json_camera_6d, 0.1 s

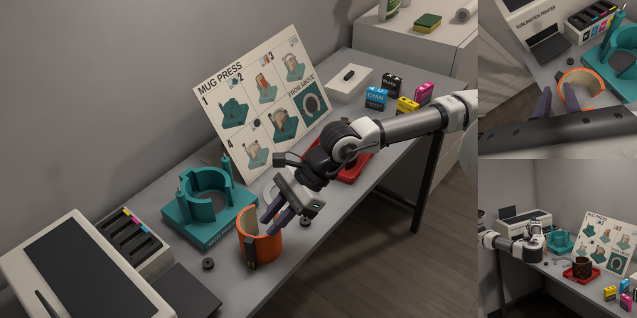R 64 136 868, -58 75 31, -38 -59 71, 24. Base. Camera 816, -12 -74 -66
{"arm": {"position": [0.064, 0.136, 0.868], "rotation": [-0.718, -0.297, -0.629, -0.377, -0.593, 0.711], "gripper": 0.024}, "base": [0.000, 0.000, 0.000]}

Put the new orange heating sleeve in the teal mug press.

{"arm": {"position": [0.064, 0.139, 0.871], "rotation": [-0.718, -0.298, -0.629, -0.377, -0.593, 0.712], "gripper": 0.024}, "base": [0.000, 0.000, 0.000]}
